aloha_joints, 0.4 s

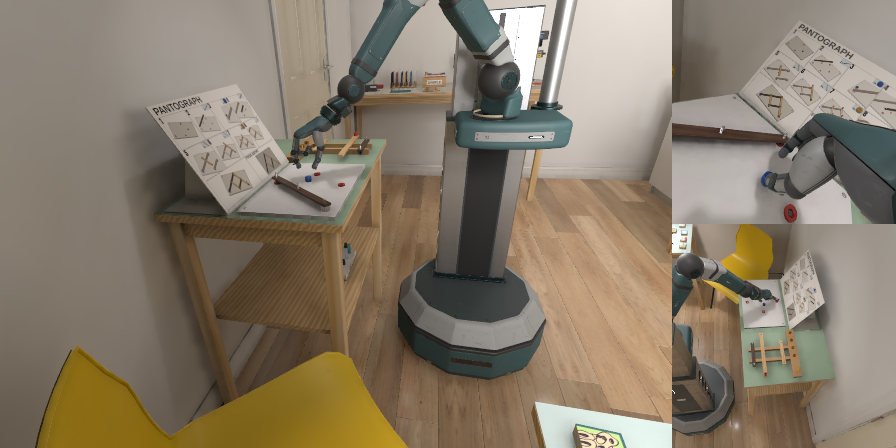R joints 64 30 114 -9 17, 335 -518 864, 23 -6 -97, 20 -97 11, 16, tips 15 25 124, 15 69 126, 6 43 74. Torso joints 556. Base. Camera 1270 -175 1174, -86 -25 -46, -24 97 -7
[1.125, 0.524, 1.988, -0.153, 0.305, 0.17, 0.015, 0.025, 0.124, 0.015, 0.069, 0.126, 0.006, 0.043, 0.074, 0.556, 0.000, 0.000, 0.000]

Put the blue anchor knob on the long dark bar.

[1.113, 0.538, 1.889, 0.044, 0.053, 0.17, 0.015, 0.024, 0.125, 0.015, 0.069, 0.126, 0.006, 0.043, 0.074, 0.556, 0.000, 0.000, 0.000]
